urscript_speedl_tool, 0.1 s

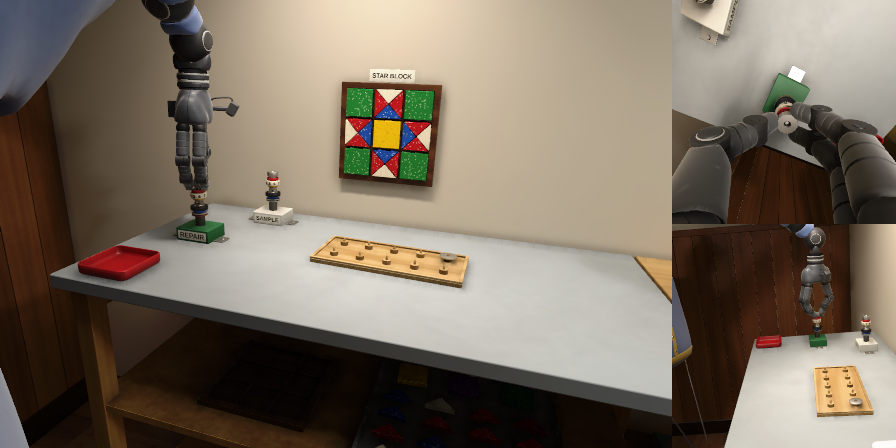R -277 204 907, -1 100 -1, 7 -1 -100, 10, tips 0 -17 176, 15 16 177, -15 16 177. Camera 331, 1 31 95, 100 -3 0

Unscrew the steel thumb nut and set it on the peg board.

speedl(in_tool([-0.007, -0.002, -0.003, 0.00, -0.03, -1.51]), a=5)
rq_move(255)
set_thumb([0.000, 0.000, 0.000])
set_index([0.000, 0.000, 0.000])
set_middle([0.000, 0.000, 0.000])
